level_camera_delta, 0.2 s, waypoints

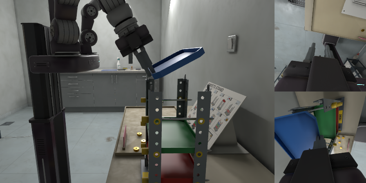R 38 50 538, 48 88 1, -88 48 0, 2. L -49 57 1371, 0 100 0, 0 0 -100, 34. Base. Camera 444, 0 20 98, 100 1 0

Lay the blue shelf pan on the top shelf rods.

R502501484499501497498 L500500500 B500501500
